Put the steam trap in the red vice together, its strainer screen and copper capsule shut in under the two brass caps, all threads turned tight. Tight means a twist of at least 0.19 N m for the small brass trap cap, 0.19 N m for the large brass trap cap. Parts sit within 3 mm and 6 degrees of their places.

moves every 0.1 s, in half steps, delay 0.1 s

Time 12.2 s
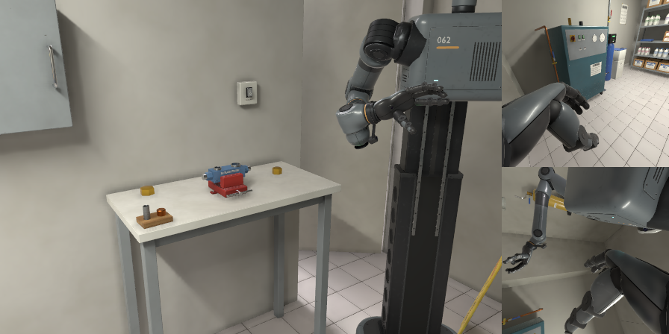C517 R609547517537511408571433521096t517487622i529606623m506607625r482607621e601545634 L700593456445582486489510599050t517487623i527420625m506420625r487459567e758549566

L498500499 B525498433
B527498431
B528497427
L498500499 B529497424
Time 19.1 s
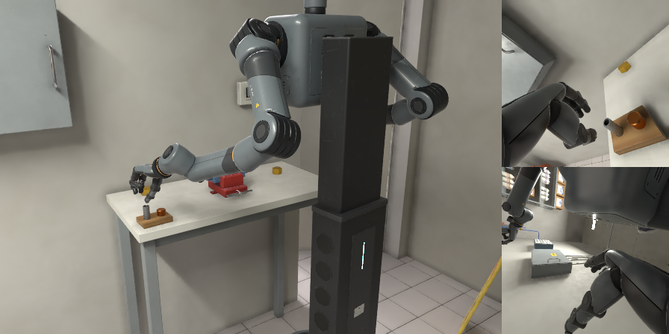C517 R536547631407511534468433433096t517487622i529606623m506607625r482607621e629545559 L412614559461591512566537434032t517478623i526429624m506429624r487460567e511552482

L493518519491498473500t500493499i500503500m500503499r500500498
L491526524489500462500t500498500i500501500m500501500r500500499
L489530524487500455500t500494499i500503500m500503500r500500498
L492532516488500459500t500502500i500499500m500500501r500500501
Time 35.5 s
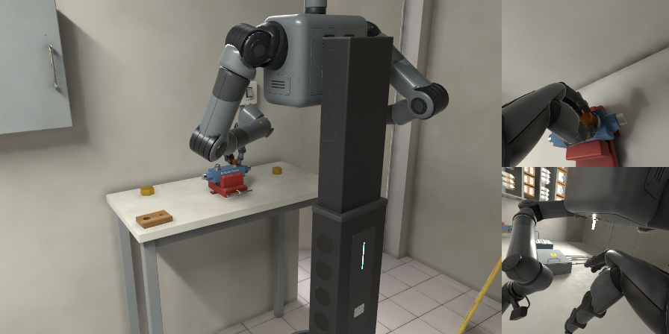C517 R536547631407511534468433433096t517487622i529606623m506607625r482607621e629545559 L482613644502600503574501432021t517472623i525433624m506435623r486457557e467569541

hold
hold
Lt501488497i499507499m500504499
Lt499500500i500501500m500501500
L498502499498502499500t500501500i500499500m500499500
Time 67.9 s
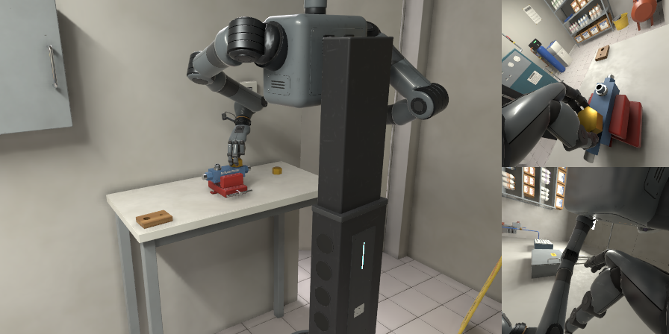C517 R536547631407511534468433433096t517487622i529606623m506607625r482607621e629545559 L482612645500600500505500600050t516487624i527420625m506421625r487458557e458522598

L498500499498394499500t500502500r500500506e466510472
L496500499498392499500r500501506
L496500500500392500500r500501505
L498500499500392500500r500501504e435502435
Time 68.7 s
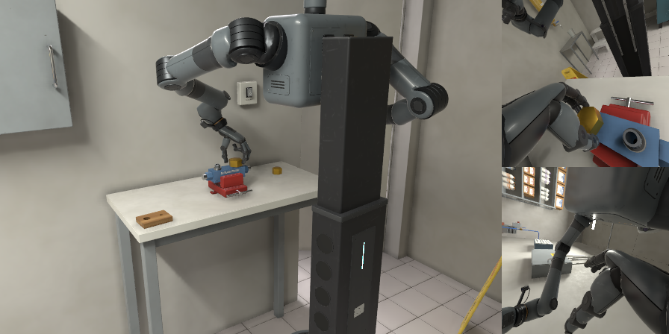C517 R535547631406511534468433433096t517487622i529606623m506607625r482607621e629545559 L481612645499600499400499496054t516489624i527418625m506418625r487459566e434522574

L501498498503418499500e466462455
L503498499503440499500
L500500500502450501500
L500502500502452501500
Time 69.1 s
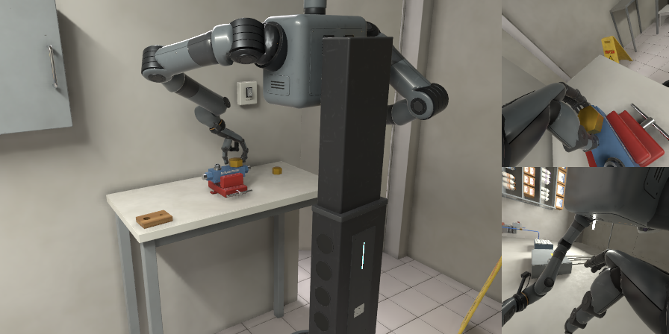C517 R536547631407511534468433433096t517487622i529606623m506607625r482607621e629545559 L481612645499600499416499446054t516489624i527418625m506418625r487459566e429514567

L503500497501452498500e489518460
L504500495501452498500e494568431
L501500496502450501500
L499500497502448501500
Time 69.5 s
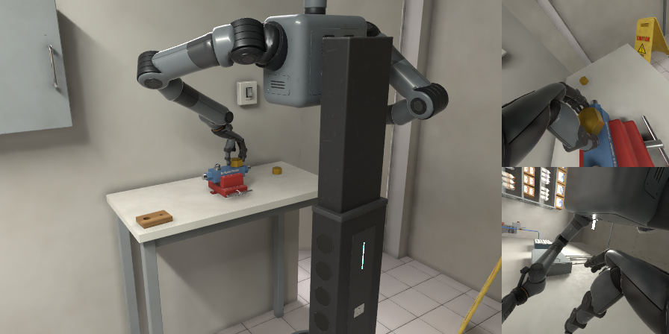C517 R535547631407511534468433433096t517487622i529606623m506607625r482607621e629545559 L482612644500600499442499419054t516489624i527418625m506418625r487459566e428524556

L500502500502436501500
L502502501501414503500
L500500500501398503500
L499500497501390503500e577600477
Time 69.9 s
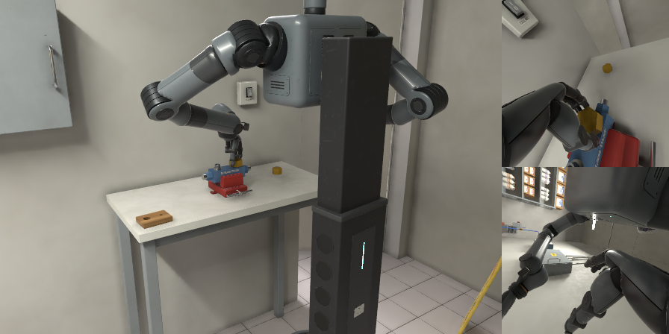C517 R535547631407511534468433433096t517487622i529606623m506607625r482607621e629545559 L482612645500600499489499401054t516489624i527418625m506418625r487459566e434540546

L501500498501390503500
L502500501499390502500
L502502501499390504500e596566545
L503502499499390504500
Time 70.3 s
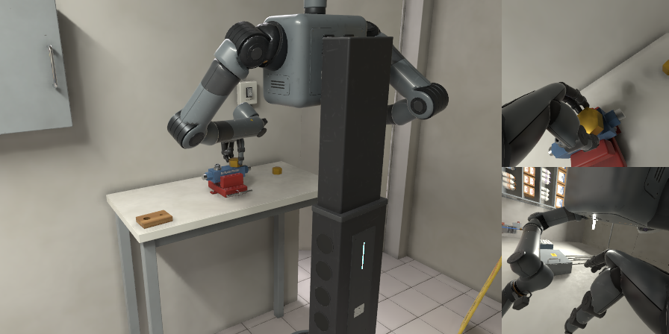C517 R535547631407511534468433433096t517487622i529606623m506607625r482607621e629545559 L482612645501600500574499433054t516489624i527418625m506418625r487459566e457563547

L503500499497400503500
L503500497497418501500e571520554
L503500497497444501500
L501500498497474501500
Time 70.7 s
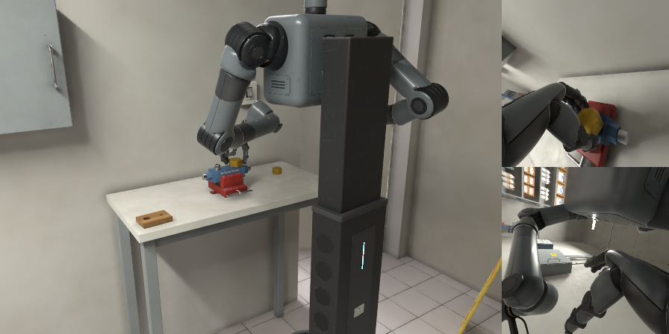C517 R536547631407511534468433433096t517487622i529606623m506607625r482607621e629545559 L482612645501600501599499485054t516489624i527418625m506418625r487459566e471569556

hold
hold
L500500500499500502500
hold
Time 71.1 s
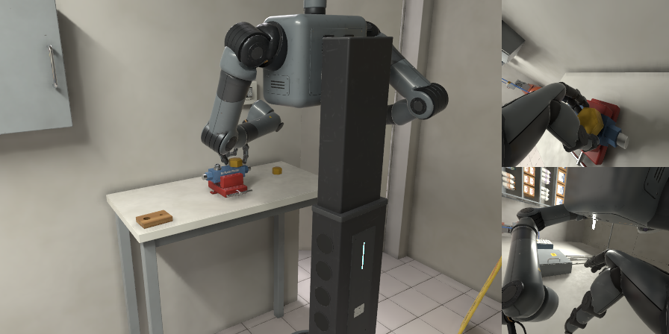C517 R535547631407511534468433433096t517487622i529606623m506607625r482607621e629545559 L482612644500600500600500492054t516489624i527418625m506418625r487459566e474569558

L502500501
hold
hold
hold
L498502499
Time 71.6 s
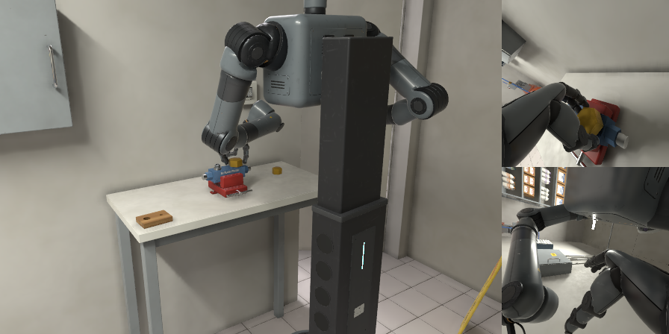C517 R535547631407511534468433433096t517487622i529606623m506607625r482607621e629545559 L483612644500600500600500492054t516489624i527418625m506418625r487459566e474569559

hold
L500500500
hold
Lt501498500i500502500m500503500
Lt501492500i499508500m500506500
L500500500501500498500t500490500i499510500
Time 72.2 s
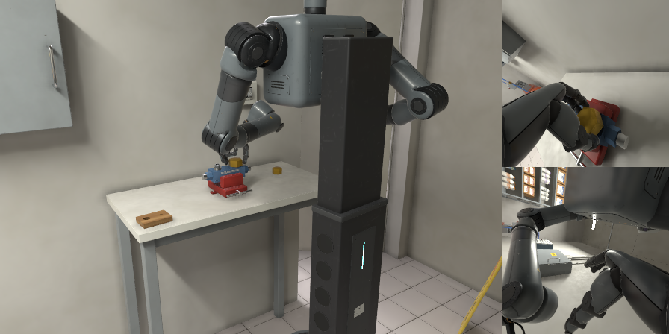C517 R536547631407511534468433433096t517487622i529606623m506607625r482607621e629545559 L482612644500600500600500492053t516488624i527418625m506419625r487459566e474569559

L500500500501502498500t500496500i500505500m500506500
L500498500500508500500t500496499i500504499m500503499
L500498500500526500500t502482496i499510498m500509497r500500498e471492487
L500500500500550500500t502468492i499516496m500514495r500500497
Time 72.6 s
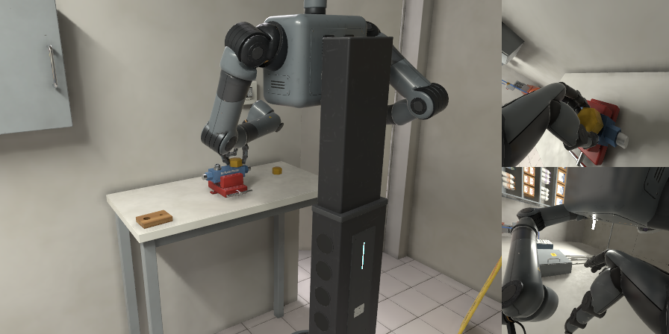C517 R536547631407511534468433433096t517487622i529606623m506607625r482607621e629545559 L482612644500600500599500489044t517485624i526424625m506424625r487459566e473569558

L500498500503576499500t503465490i499518496m500516495
L498498499503596499500i498519496m500517495r500500497e404462447
L497498501501608498500t504467491r500500497
L497498501500610500500t503470492i499517496m500515495e405432458
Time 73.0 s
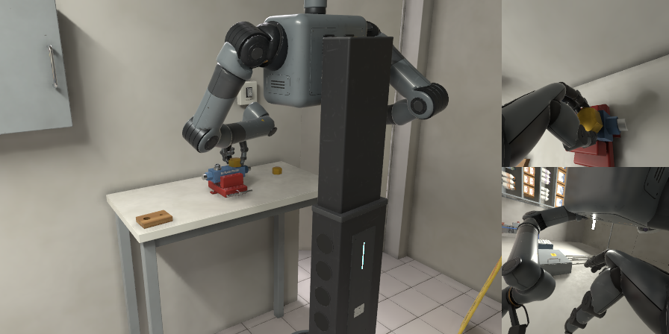C517 R536547631406511534468433433096t517487622i529606623m506607625r482607621e629545559 L483613644500600500579500439041t516482623i526425625m506425624r487459563e458564550

L497498501501610498500t503472493i499515497m500513496r500500497
L497498501501608498500t502475494i499514497m500512496
L498498499501608498500t502478495i499513498m500511497r500499497e425402517
L500498500501606498500t502479496i499512498m500510497
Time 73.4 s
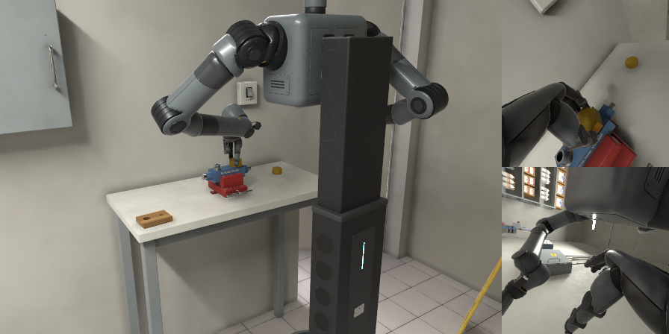C517 R535547631407511534468433433096t517487622i529606623m506607625r482607621e629545559 L482613644499600499498499400041t517483623i526425625m506425624r487459559e435542545

L497498501501586498500t502480496r500499498
L497498501501562498500i499512498r500499499
L500498500498552499500r500499499
L499498502498550499500
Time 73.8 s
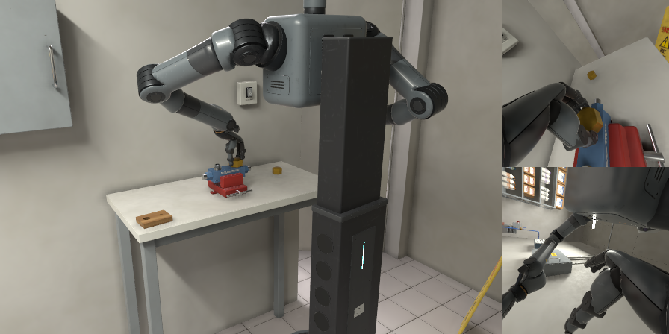C517 R535547631407511534468433433096t517487622i529606623m506607625r482607621e629545559 L482613644500600500445500416041t517483623i526424625m506425625r487458557e429527554

L497498501500548500500t502481497m500510498e505432566
L497498501500548500500t502478495i499513497m500511497e510470542
L497498501500550500500t501477495i499514497e510512519
L499498502500550500500e511542504
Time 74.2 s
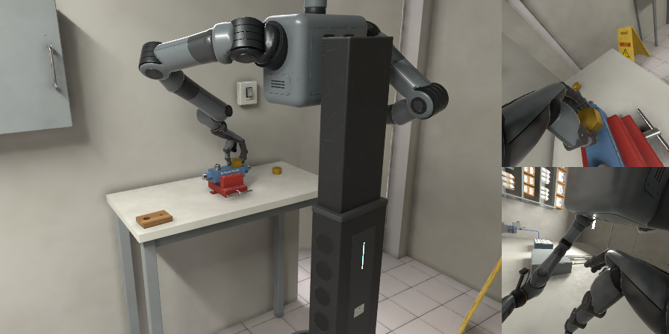C517 R536547631407511534468433433096t517487622i529606623m506607625r482607621e629545559 L482613645499600500419500442041t518483624i526424625m506425625r486457556e429513567

L499498502498556499500t501477495m500512497e518552509
L497498501498578499500t501476495
L499498502500598500500
L499498502500606500500t502477495
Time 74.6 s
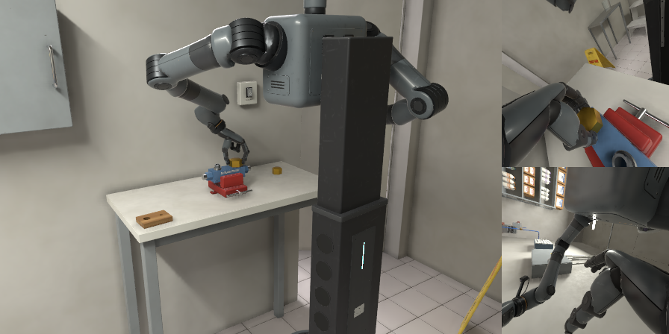C517 R535547631407511534468433433096t517487622i529606623m506607625r482607621e629545559 L482613645500600500401500486041t517482623i526424625m506425625r486457556e433523571

L501498503500608500500e563508583
L501498503499610502500
L502498501499610502500
L502498501499610502500e563492560
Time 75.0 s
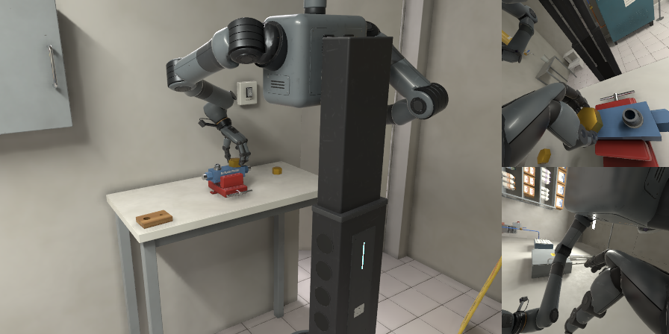C517 R535547631407511534468433433096t517487622i529606623m506607625r482607621e629545559 L482613645500600501422500563041t517482623i526424625m506425625r486457556e446525587

L502498501499610502500e557478553
L502498501499608502500
L503498499501604503500e529484526
L503498499501590503500
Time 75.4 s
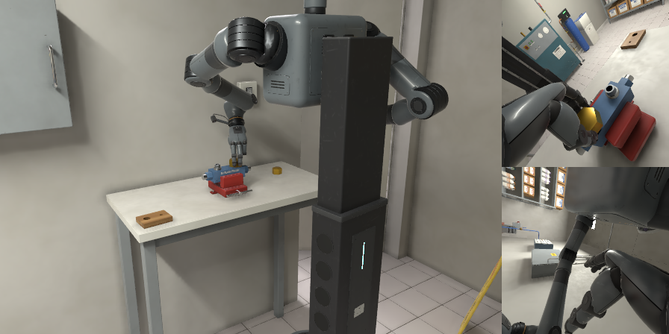C517 R536547631407511534468433433096t517487622i529606623m506607625r482607621e629545559 L482613645501600500504500600041t517482624i526424625m506425625r486457556e458522599

L502498501499568502500
L502498501500538500500
hold
hold
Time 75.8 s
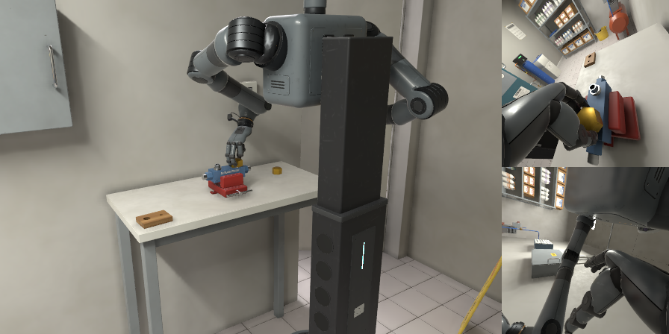C517 R535547631407511534468433433096t517487622i529606623m506607625r482607621e629545559 L482613645501600500544500590041t517482624i526424625m506425625r486457556e459520600

Lt501487498i499509499m500507498
Lt500496500i500503500m500502500
L502498501502502501500t500501500i500499500m500499500
L500498500502498501500t500501500i500499500m500499500
L500498500500472500500t500502500i500499500m500499500e500502500
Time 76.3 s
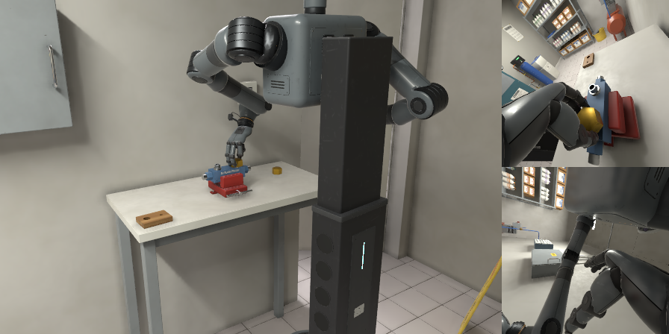C517 R535547631407511534468433433096t517487622i529606623m506607625r482607621e629545559 L482613645500600500545499590044t517484624i526423625m506424625r486457556e459520600

L500500500500442500500t500502500i500498500m500498500
L500500500500416500500t500504500i500496500m500495500r500501502
L498500499498400499500r500501505e479514482
L497500501498394499500i500498500r500502506
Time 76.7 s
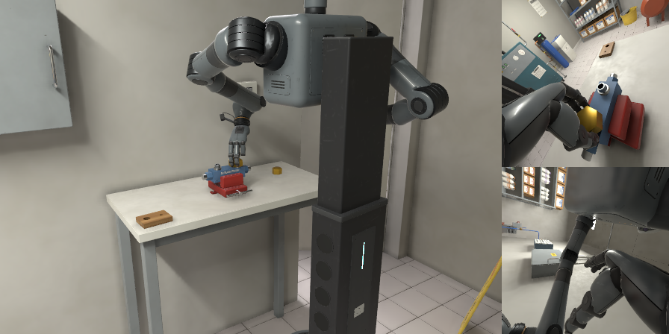C517 R536547631407511534468433433096t517487622i529606623m506607625r482607621e629545559 L483612645500600501506499600049t517486624i527420625m506421625r486458557e458522598

L497500501498390499500r500502506
L496500499500390500500i500501500r500501505e440504450
L496500499500392500500
L498498499500392500500r500500502e434494431
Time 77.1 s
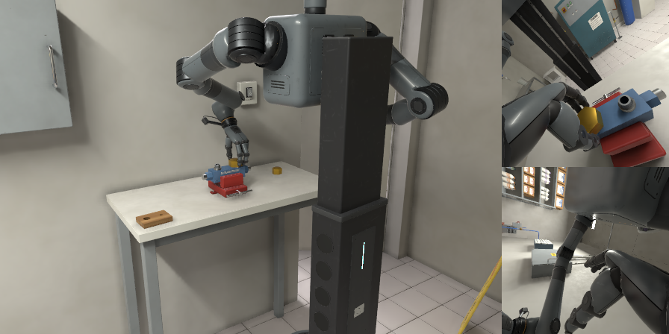C517 R536547631407511534468433433096t517487622i529606623m506607625r482607621e629545559 L482613645499600500430499572054t517489624i527418625m506418625r487460564e448524590

L498500499501390498500t500499500r500500501
L498500499501392498500e440482420
L499500497500396500500
L501498498502418501500e466464455
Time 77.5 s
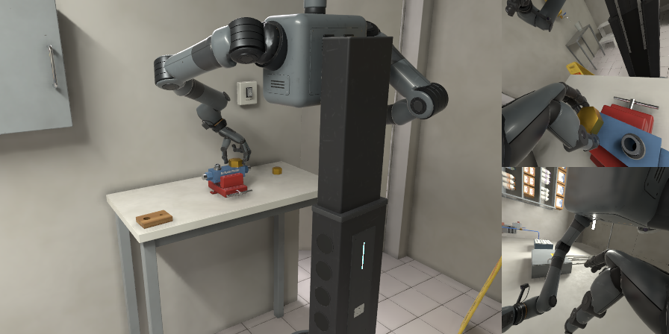C517 R535547631406511534468433433096t517487622i529606623m506607625r482607621e629545559 L482613645499600499400499497053t517488624i527419625m506418625r487460566e435522575

L503498499503442499500e479456482
L500500500503452499500
L498502499500454500500
L501500496500454500500e490506471
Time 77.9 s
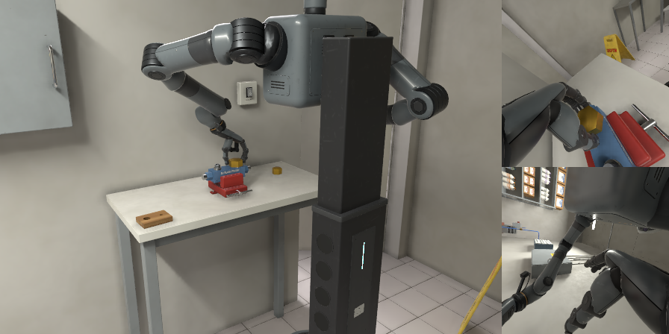C517 R536547631407511534468433433096t517487622i529606623m506607625r482607621e629545559 L482612645499600499415499447053t517488624i527419625m506418625r487460566e430513569

L506500496501454498500e490558436
L501500496503452499500
L497500497502450501500
L498500499500448500500
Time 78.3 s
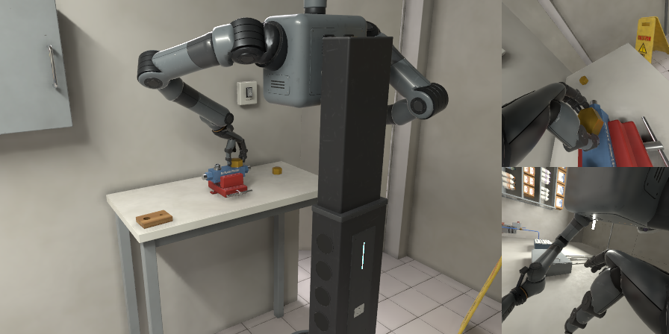C517 R535547631407511534468433433096t517487622i529606623m506607625r482607621e629545559 L482612644500600499442499418053t517488624i527419625m506418625r487460566e429526555

L500502500499428502500
L500502500499404502500
L498502499501390503500
L499500497501390503500e579598489
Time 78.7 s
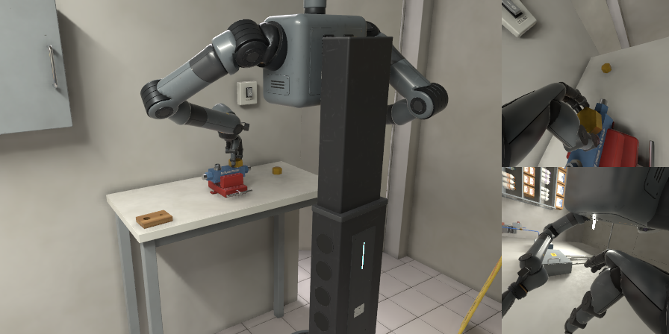C517 R535547631407511534468433433096t517487622i529606623m506607625r482607621e629545559 L482612644501600498489498401053t517488624i527419625m506418625r487460566e435542545

L501500498501390503500
L500502500499388502500e592572534
L502504501497390501500
L502502501497392503500
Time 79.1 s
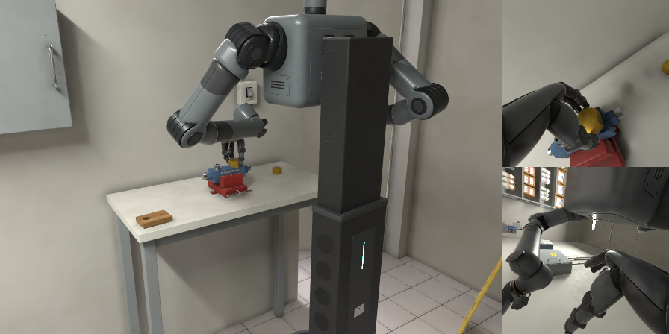C517 R535547631407511534468433433096t517487622i529606623m506607625r482607621e629545559 L482612644502600500567499425053t517488624i527419625m506418625r487460566e453561546

L503502497497406503500e588530556
L505502498497428501500e558512550
L501500498497458501500
hold
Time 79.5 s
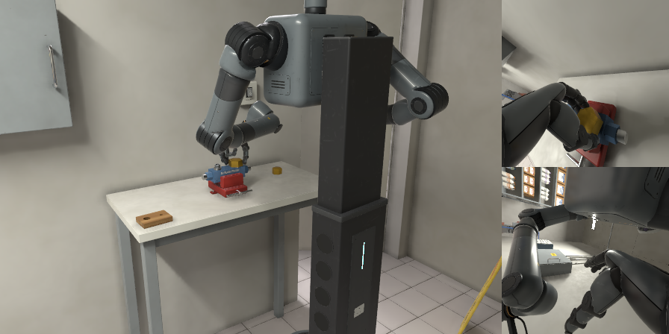C517 R536547631407511534468433433096t517487622i529606623m506607625r482607621e629545559 L483612645501600501599499489053t517488624i527419625m506418625r487460566e473568558

hold
hold
Lt500498500i500502500m500503500
L502500501t500492500i499507500m500509500
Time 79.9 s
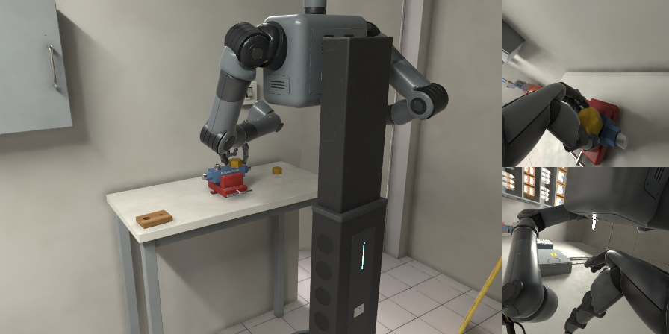C517 R535547631407511534468433433096t517487622i529606623m506607625r482607621e629545559 L482612644500600500600500492053t517488624i527419625m506418625r487460566e473568559

L502500501497502501500t500488500i499512500m500512500
Lt500498500i500501500m500502499
L500500500500504500500t501485497i500505498m500506497r500500498
L501500498501510498500t502471493i499512497m500512495r500500497
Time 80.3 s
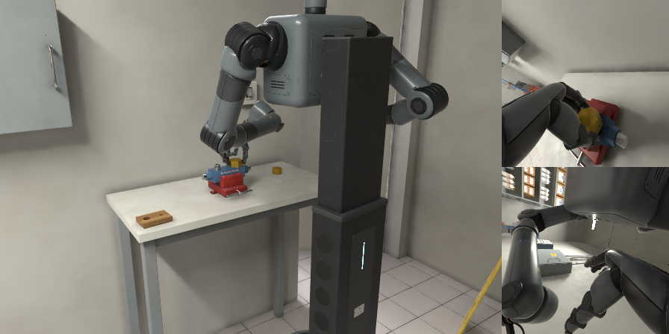C517 R536547631407511534468433433096t517487622i529606623m506607625r482607621e629545559 L483612645500600499600500491045t517485624i526424626m506424626r487460566e473568559

L499500497500528500500t503465489i499517496m500516494
L498498499500550500500t502467490r500500497e447486472
L496498500501578498500t502465489i498520496m500519494r500500497
L496498500501600498500r500500497e401456446
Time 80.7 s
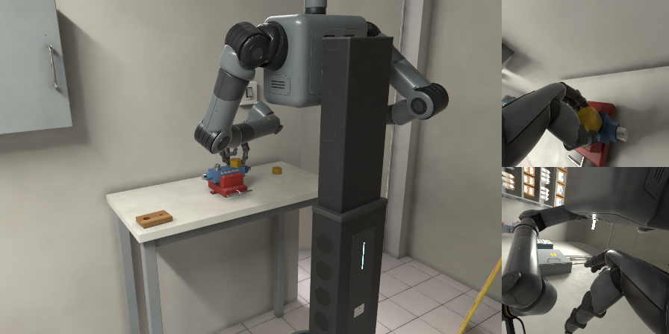C517 R536547631407511534468433433096t517487622i529606623m506607625r482607621e629545559 L483613645499600499593500463041t517481623i526424624m506424624r487460562e462565553

L496498500501610498500r500500497
L496498500501612498500e402428455
L496498500501612498500t504464489i499518496r500499498
L496498500499612497500
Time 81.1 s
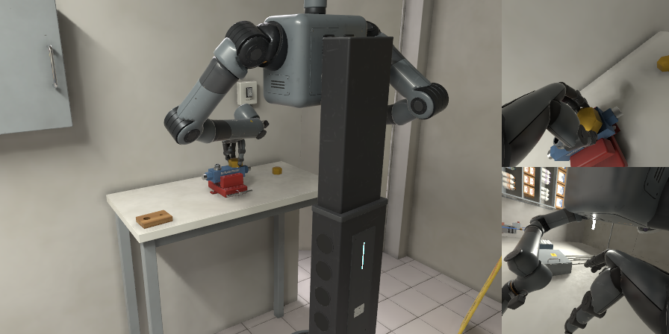C517 R536547631407511534468433433096t517487622i529606623m506607625r482607621e629545559 L483613644499600500545500411041t517482623i526425625m506424624r487460559e447555546

L496498500499612497500e425394523
L497498501499608497500r500499498
L497498503499580497500
L497496503501550498500
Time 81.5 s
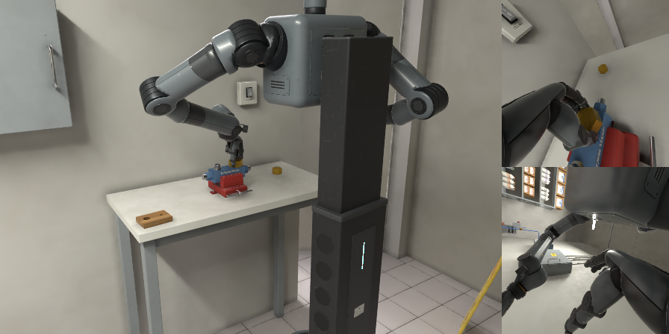C517 R535547631407511534468433433096t517487622i529606623m506607625r482607621e629545559 L482613644499600500457500410041t517482623i526425625m506425624r487458557e429529552

L499496502500540500500
L499498502498538499500e496418569
L499498504498538499500
L497498503499538502500e513428569
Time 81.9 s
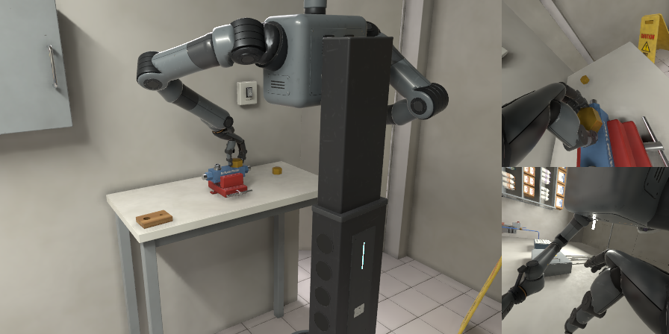C517 R535547631407511534468433433096t517487622i529606623m506607625r482607621e629545559 L482613644500600501431501428041t517482623i526425625m506425624r487458556e428513566

L497498503499538502500e512474537
L499498504499540502500e506520507
L499496504498542499500e505548491
L499496504498544499500
